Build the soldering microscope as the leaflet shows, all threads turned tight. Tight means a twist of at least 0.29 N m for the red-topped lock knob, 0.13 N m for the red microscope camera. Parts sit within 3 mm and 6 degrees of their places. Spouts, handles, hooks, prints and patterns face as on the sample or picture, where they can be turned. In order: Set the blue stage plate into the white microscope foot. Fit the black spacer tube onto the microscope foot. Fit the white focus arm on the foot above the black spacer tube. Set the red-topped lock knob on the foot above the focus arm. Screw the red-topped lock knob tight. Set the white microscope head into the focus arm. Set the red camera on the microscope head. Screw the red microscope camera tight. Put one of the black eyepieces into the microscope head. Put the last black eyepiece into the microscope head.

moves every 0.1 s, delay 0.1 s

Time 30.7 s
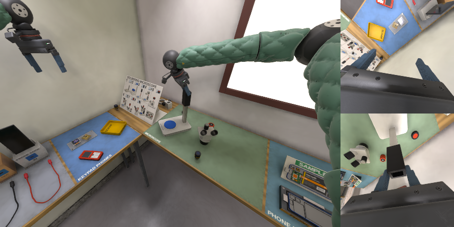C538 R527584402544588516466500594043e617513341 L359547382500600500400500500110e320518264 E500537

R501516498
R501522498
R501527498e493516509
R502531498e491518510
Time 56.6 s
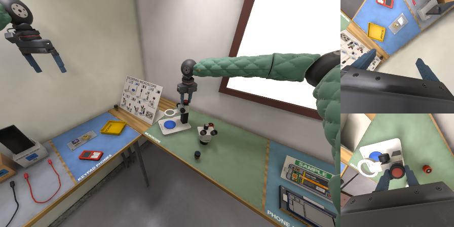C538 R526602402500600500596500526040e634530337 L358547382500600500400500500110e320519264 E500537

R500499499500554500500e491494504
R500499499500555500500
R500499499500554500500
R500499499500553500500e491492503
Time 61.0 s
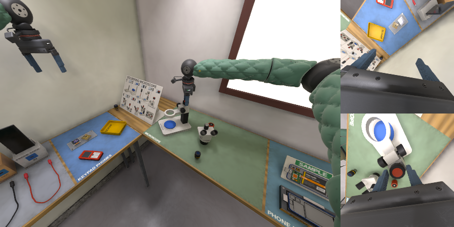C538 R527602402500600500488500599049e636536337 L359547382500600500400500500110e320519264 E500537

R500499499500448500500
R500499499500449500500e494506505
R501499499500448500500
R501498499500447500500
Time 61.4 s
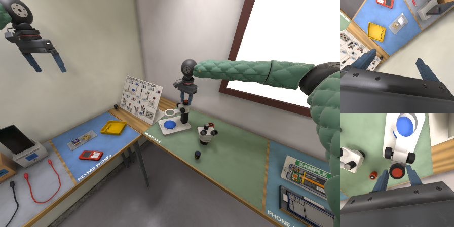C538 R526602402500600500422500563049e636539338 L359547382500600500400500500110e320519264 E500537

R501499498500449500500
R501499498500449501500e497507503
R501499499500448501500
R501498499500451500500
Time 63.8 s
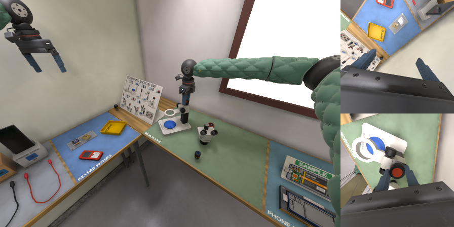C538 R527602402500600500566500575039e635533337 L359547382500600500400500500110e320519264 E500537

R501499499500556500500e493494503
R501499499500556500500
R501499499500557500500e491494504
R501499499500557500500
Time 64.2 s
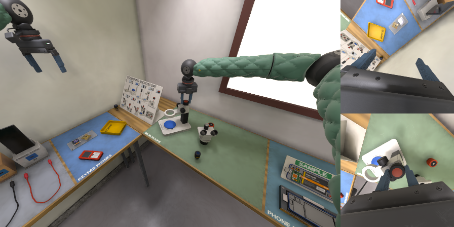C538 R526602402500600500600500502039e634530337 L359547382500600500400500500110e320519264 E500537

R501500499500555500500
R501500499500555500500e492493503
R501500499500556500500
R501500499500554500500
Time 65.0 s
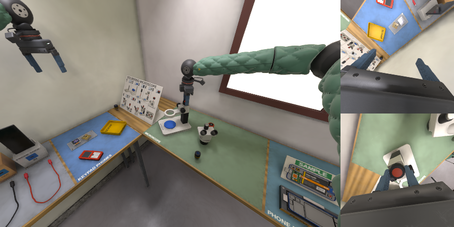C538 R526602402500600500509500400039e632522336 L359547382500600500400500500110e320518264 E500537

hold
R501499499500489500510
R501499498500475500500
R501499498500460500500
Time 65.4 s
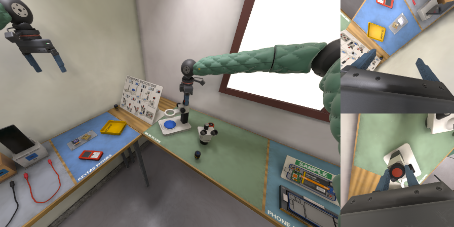C538 R526602402500600500510500400048e632521336 L359547382500600500400500500110e320518264 E500537

R501499498500450500500e498514506
R501499499500446500500
R501498499501444501500e498512505
R501499498500444501500
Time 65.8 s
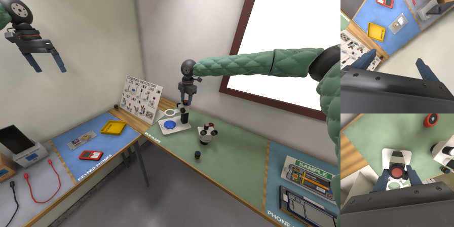C538 R526603402501600500571499430049e633526336 L359547382500600500400500500110e320519264 E500537

R501498499500444500500
R502499499500445500500e497512505
R502499499500445500500
R501498499501445500500
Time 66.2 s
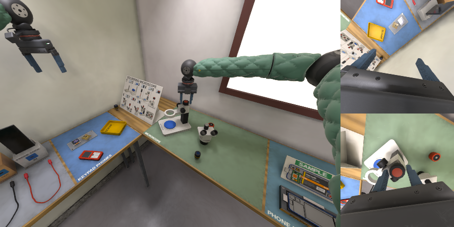C538 R527603402500600500600500506049e634530337 L359547382500600500400500500110e320519264 E500537

R501499499500444500500e496511505
R501499499500445500500
R501499499500443500500
R501499499500445500500e496510505
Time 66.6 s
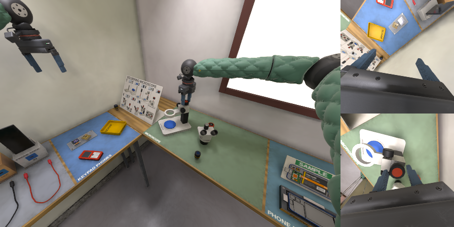C538 R527602402500600500562500578049e635533337 L359547382500600500400500500110e320518264 E500537

R501498499500445500500
R501499498500445500500
R501500498500445500500e496508504
R501498500500444500500
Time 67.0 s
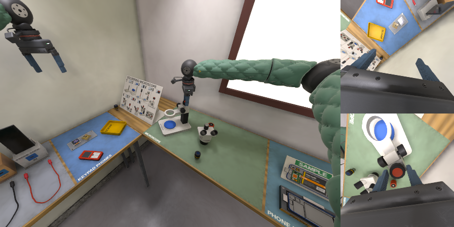C538 R527603402500600500484500599049e636537338 L359547382500600500400500500110e320519264 E500537

R501498500500445500500
R501499499500445500500
R501499498500444500500e496508504
R501498498500444500500
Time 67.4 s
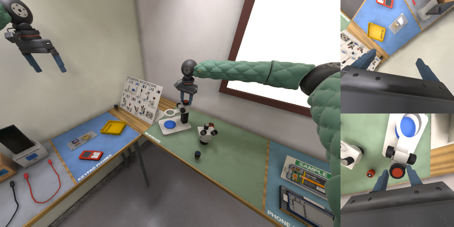C538 R527603402500600500416500554049e636540338 L359547382500600500400500500110e320519264 E500537

R501498499500445500500
R501499499500444500500e494508505
R501499499500447500500
R501499499500456500500
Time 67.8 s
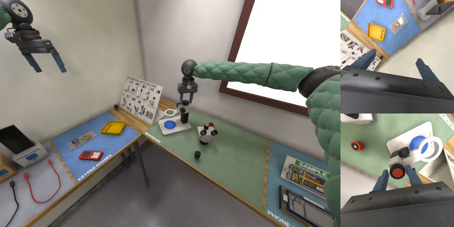C538 R527602402500600500404500473049e637542338 L359547382500600500400500500110e320519264 E500537

R501499499500471500487
R501499499500495500500
R501498499500518500500e495498503
R501498499500538500500
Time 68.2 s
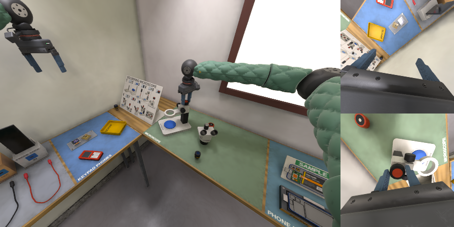C538 R527603402500600500423500437040e637543338 L359547382500600500400500500110e320518264 E500537

R501498499500550500500
R501498499500555500500e493497504
R501498499500557500500
R502498499500556500500
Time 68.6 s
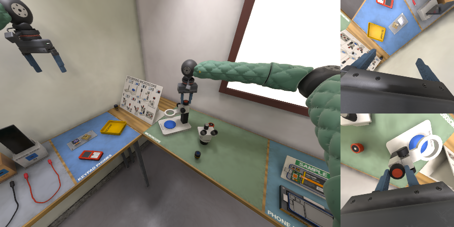C538 R527603402500600500400500498040e636541338 L359547382500600500400500500110e320518264 E500537

R502498499500556500500e494495503
R502498499500556500500
R502499499500555500500
R502499499500555500500e493497504
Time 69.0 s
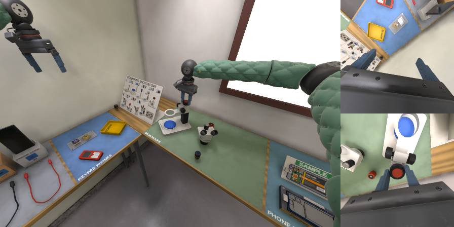C538 R527603402500600500433500574040e636538338 L359547382500600500400500500110e320518264 E500537

R502499499500556500500
R502499499500555500500
R502499499500555500500e494496503
R502499498500556500500
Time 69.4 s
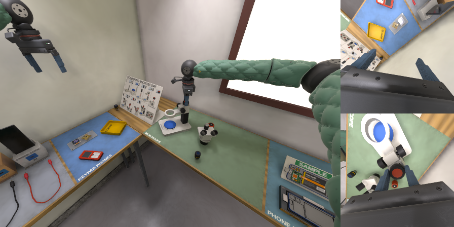C538 R527603402500600500509500600040e636536338 L359547382500600500400500500110e320519264 E500537

R502499498500555500500e493494503
R502499498500556500500
R502499498500557500500
R502499498500556500500e493494503
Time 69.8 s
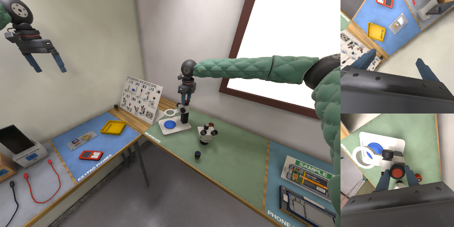C538 R527603402500600500580500559040e635532337 L359547382500600500400500500110e320518264 E500537

R502499498500556500500
R502499498500555500500
R502499498500555500500e493494503
R502499498500556500500
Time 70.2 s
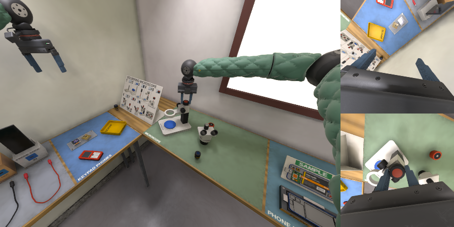C538 R527603402500600500598500481040e634529337 L359547382500600500400500500110e320519264 E500537

R501499498500555500500
R501499498500556500500e491492503
R501499498500554500500
R501499498500544500500
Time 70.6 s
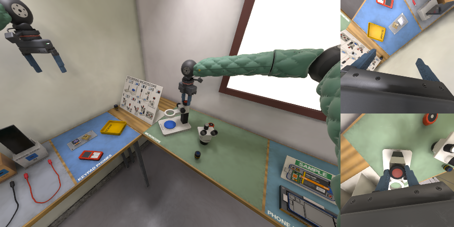C538 R527603402500600500550500414040e633525336 L359547382500600500400500500110e320519264 E500537

R501499498500532500500
R501499498500517500500
hold
hold
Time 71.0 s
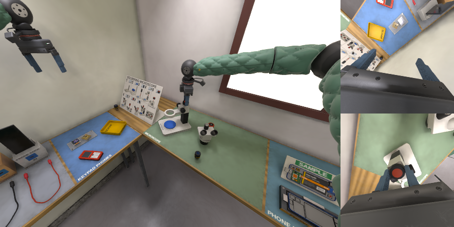C538 R527603402500600500504500400040e633522336 L359547382500600500400500500110e320519264 E500537

R501499498500489500510
R501499498500477500509
R501499498500464500500e495509506
R501499499500453500500
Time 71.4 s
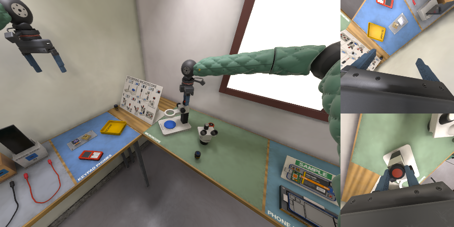C538 R527603402500600500519500402044e633523336 L359547382500600500400500500110e320519264 E500537

R501498499501449500500
R501498499500448500500
R501499499500448500500e497511505
R501499500500448500500
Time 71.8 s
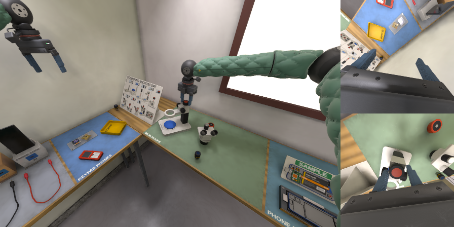C538 R527603402500600500580500440049e634527337 L359547382500600500400500500110e320519264 E500537

R502499499500449500500
R502499499500449500500e497511505
R501498499500449500500
R501498498500448500500
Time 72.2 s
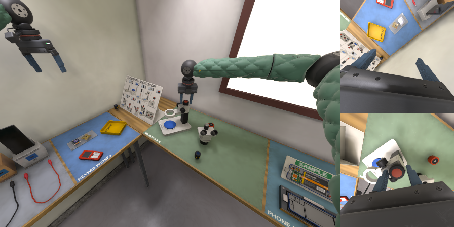C538 R527603402500600500599500514049e635531337 L359547382500600500400500500110e320519264 E500537

R501499498500448501500e497511504
R501499499500449501500
R501498499500448500500
R501499499500448500500e496510505
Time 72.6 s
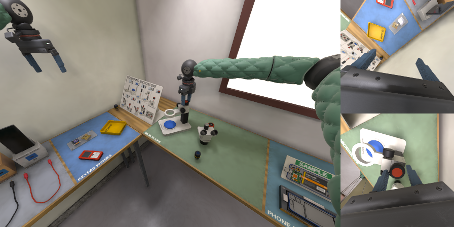C538 R527603402500600500569500573049e635534337 L359547382500600500400500500110e320519264 E500537

R501499499500448500500
R501499499500448500500
R501499499500449500500e496508504
R501498499500448500500
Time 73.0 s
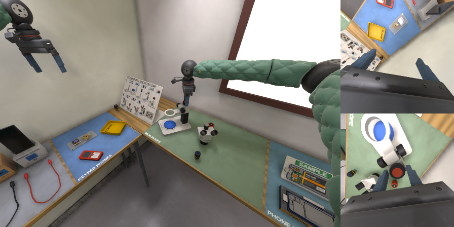C538 R527603402500600500488500599049e636537338 L359547382500600500400500500110e320519264 E500537

R500498499500448500500
R500499499500449500500e495509505
R501499498500449500500
R501498498500448500500e496508504
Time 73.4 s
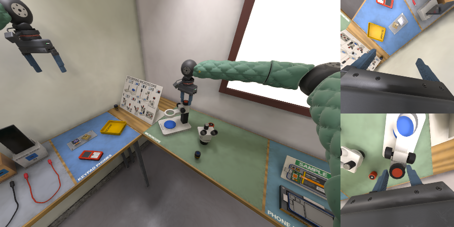C538 R527603402500600500428500569049e636539338 L359547382500600500400500500110e320518264 E500537

R501499499500449500500
R501499499500449500500e495506504
R501499499500448500500
R501498499500451500500
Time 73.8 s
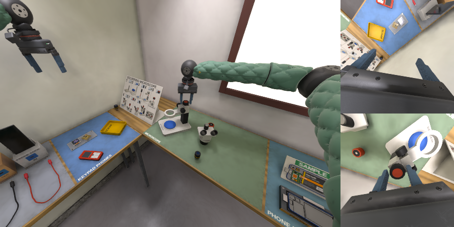C538 R527603402500600500401500489049e636542338 L359547382500600500400500500110e320519264 E500537

R501499499500459500500
R501499499500473500487e495505504
R501498499500495500500
R501498499500519500500
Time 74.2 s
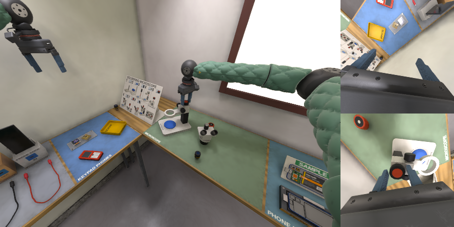C538 R527603402500600500424500435049e636543338 L359547382500600500400500500110e320519264 E500537

R501499499500538500500e495498503
R501499499500551500500
R501499499500556500500
R502499499500555500500e496497502
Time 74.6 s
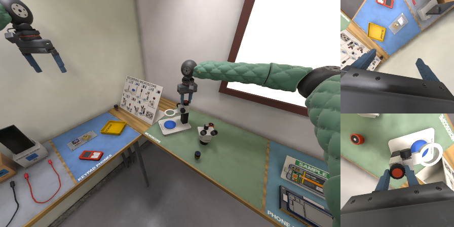C538 R527603402500600500402500479040e636542338 L359548382500600500400500500110e320519264 E500537

R502499499500555500500
R502499499500555500500
R502499499500555500500e493497504
R502499499500556500500
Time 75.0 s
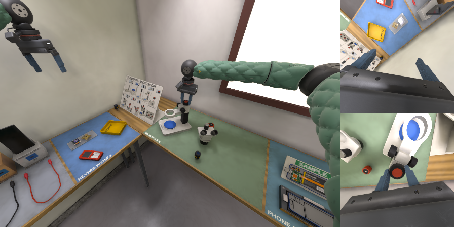C538 R527603402500600500418500558040e636540338 L359547382500600500400500500110e320518264 E500537

R502499499501555500500
R502499499501556500500e494496503
R502499499500556500500
R502499499500556500500e492495504
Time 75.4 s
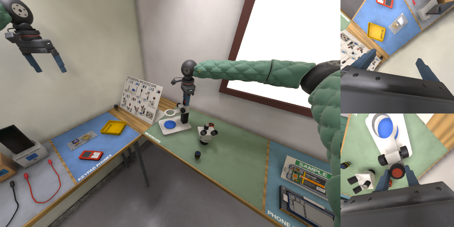C538 R527603402500600500489500599040e636537338 L359547382500600500400500500110e320518264 E500537

R502499499500555500500
R502499498500555500500
R502499498500556500500e494496503
R502499498500556500500
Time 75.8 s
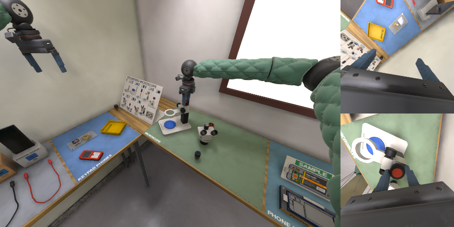C538 R527603402500600500558500582040e636534337 L359547382500600500400500500110e320518264 E500537

R502499498500555500500e493494503
R502499498500556500500
R502499498500555500500
R502499498500557500500e492493503
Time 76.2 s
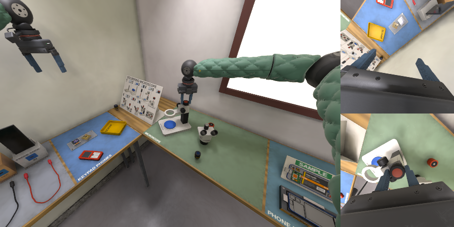C538 R527603402500600500600500502040e635530337 L359547382500600500400500500110e320519264 E500537

R502499498500555500500
R502499498500556500500
R501499498500555500500e491493504
R501499498500554500500
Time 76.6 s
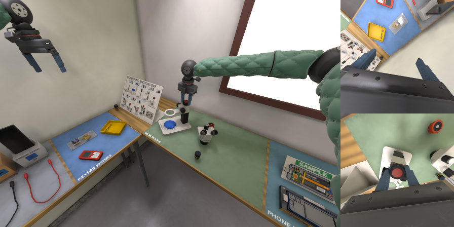C538 R527603402500600500568500426040e634526336 L359547382500600500400500500110e320518264 E500537

R501499498500544500500
R501499498500532500500
R501499498500517500500
R501499498500506500500
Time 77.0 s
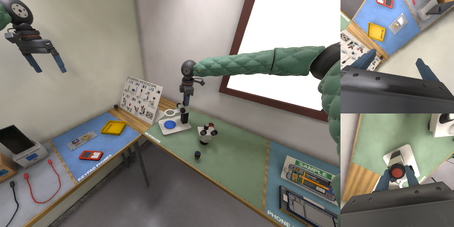C538 R527603402500600500509500400040e633523336 L359548382500600500400500500110e320519264 E500537

hold
hold
R501499498500489500510
R501499499500476500509e495506505
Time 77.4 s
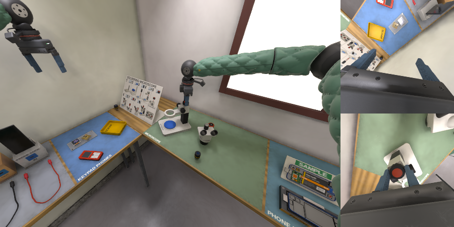C538 R527603402500600500503500400040e633523336 L359547382500600500400500500110e320519264 E500537

R501499498500463500500
R501498499500453500500
R501499499500449500500
R502499499500448500500e497512505
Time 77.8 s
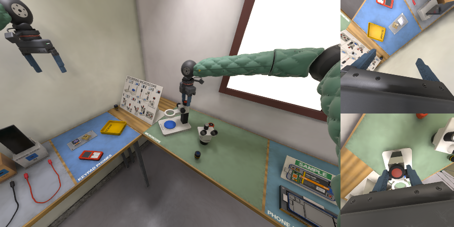C538 R527603402500600500551500414049e634526336 L359547382500600500400500500110e320519264 E500537

R502499499500449500500
R501498499500449500500
R501499499500449500500e497511505
R501499499500448500500
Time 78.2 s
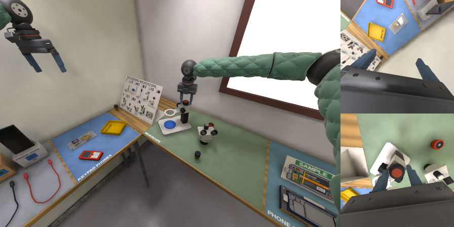C538 R527603402500600500594500466049e634529337 L359547382500600500400500500110e320518264 E500537

R501498499500447500500
R501499499500449500500e496510505
R501499499500449500500
R501499498500449500500
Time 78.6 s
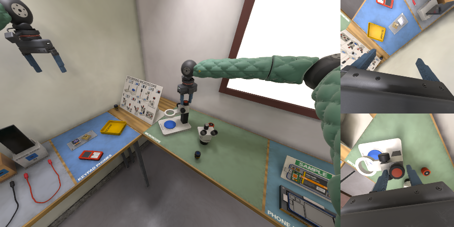C538 R527603402500600500586500551049e635533337 L359547382500600500400500500110e320519264 E500537

R501499498500448501500e497510504
R501498499500448501500
R501498499500447500500
R501499499500447500500e495509505
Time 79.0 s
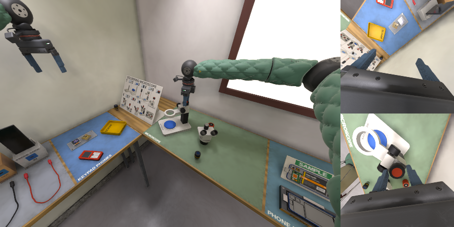C538 R527603402500600500527500596049e636536337 L359547382500600500400500500110e320519264 E500537

R501499499500449500500
R501498499500449500500
R501499499500448500500e496508504
R501499499500448500500
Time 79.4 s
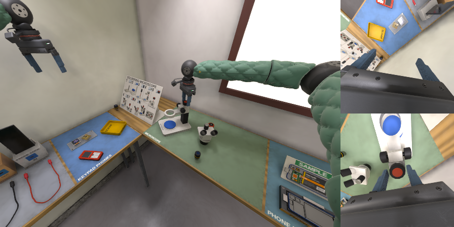C538 R527603402500600500451500587049e636539338 L359547382500600500400500500110e320519264 E500537

R500499499500449500500
R501499498500449500500e496508504
R501498498500449500500
R501498499500448500500
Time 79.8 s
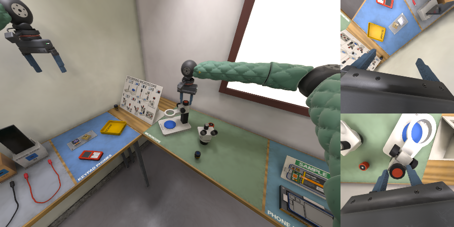C538 R527603402500600500404500528049e636541338 L359547382500600500400500500110e320519264 E500537

R501499499500448500500e495506504
R501499499500450500500
R501498499500459500500
R501499499500472500487
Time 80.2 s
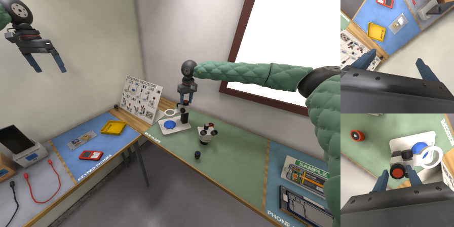C538 R527603402500600500412500453049e636542338 L359547382500600500400500500110e320519264 E500537

R501499499500496500500
R501499499500518500500
R501498499500538500500e495498503
R502498499501550500500
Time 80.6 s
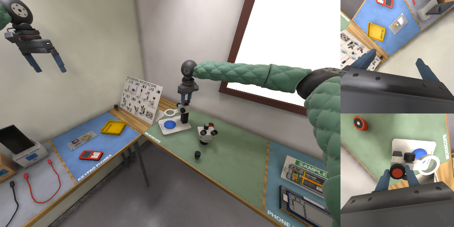C538 R527603402500600500417500444040e636543338 L359547382500600500400500500110e320519264 E500537

R502498499501555500500
R502498499500556500500e494495503
R502498499500557500500
R502498499500556500500
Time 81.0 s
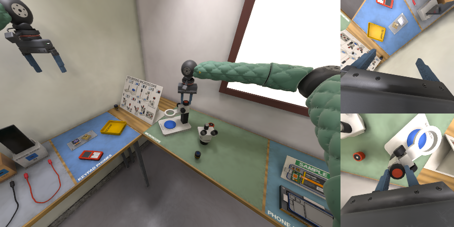C538 R527603402500600500402500519040e637541338 L359547382500600500400500500110e320518264 E500537

R502498499500555500500
R502498499500556500500e494495503
R502498499500557500500
R502499499500557500500
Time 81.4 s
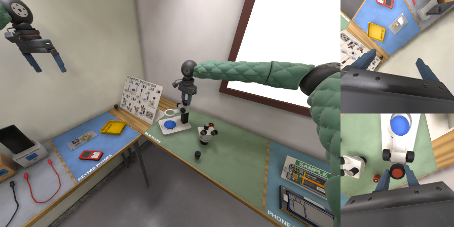C538 R527603402500600500447500585040e636539338 L359547382500600500400500500110e320518264 E500537

R502499499500557500500e494495503
R502499499500557500500
R502499499500556500500
R502499499500557500500
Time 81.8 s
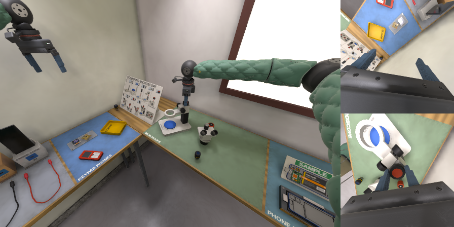C538 R527603402500600500518500598040e636536337 L359547382500600500400500500110e320518264 E500537

R502499498500556500500e493494503
R502499498500556500500
R502499498500557500500
R502499498500556500500e493494503
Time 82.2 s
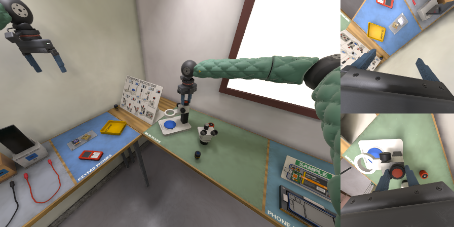C538 R527603402500600500591500542040e635532337 L359547382500600500400500500110e320518264 E500537

R502499498500556500500
R502499498500555500500
R502499498500557500500e493494503
R502499498500557500500
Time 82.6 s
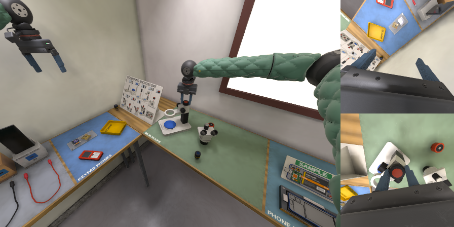C538 R527603402500600500593500462040e634529337 L359547382500600500400500500110e320518264 E500537

R502499498500557501500e492493503
R501499498500554501500
R501499498500546500500
R501499499500533500500
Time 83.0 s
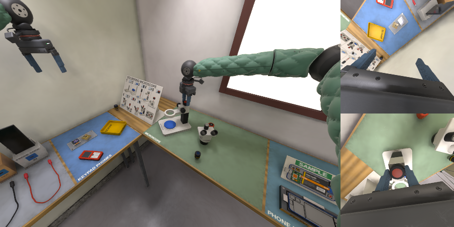C538 R527604402500600500534500406040e633525336 L359547382500600500400500500110e320519264 E500537

R501499499500517500500
hold
hold
R501499499500500500510
